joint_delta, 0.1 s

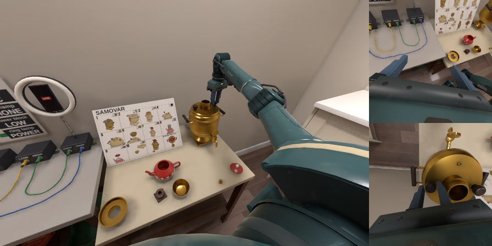R joints 83 51 -54 45 -116 108 163, 537 -533 264, 0 0 -100, -10 100 0, 31. L joints -6 63 39 123 -83 86 -17, 389 352 316, 53 -48 -70, -67 -74 0, 110. Torso joints 326. Base. Camera 103 -48 570, 68 -44 -58, -55 -84 0

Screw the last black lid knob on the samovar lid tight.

R501500499498501500488509 B500500500
